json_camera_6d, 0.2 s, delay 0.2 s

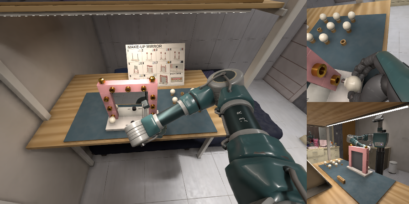R 5 105 635, -23 0 97, 97 13 22, 26, tips 15 22 124, 24 64 125, 6 62 125, -10 43 56, -22 42 51. Base. Head -17 45. Camera 591, 0 -71 -71
{"arm": {"position": [0.005, 0.105, 0.635], "rotation": [0.130, -0.991, 0.030, 0.965, 0.134, 0.223], "gripper": 0.026, "thumb": [0.015, 0.022, 0.124], "index": [0.024, 0.064, 0.125], "middle": [0.006, 0.062, 0.125], "ring": [-0.010, 0.043, 0.056], "little": [-0.022, 0.042, 0.051]}, "base": [0.000, 0.000, 0.000], "head": [-0.299, 0.780]}

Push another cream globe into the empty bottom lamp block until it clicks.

{"arm": {"position": [0.005, 0.103, 0.641], "rotation": [0.103, -0.994, -0.027, 0.962, 0.093, 0.258], "gripper": 0.011, "thumb": [0.016, 0.032, 0.122], "index": [0.023, 0.058, 0.124], "middle": [0.006, 0.059, 0.123], "ring": [-0.011, 0.043, 0.056], "little": [-0.021, 0.041, 0.051]}, "base": [0.000, 0.000, 0.000], "head": [-0.299, 0.781]}
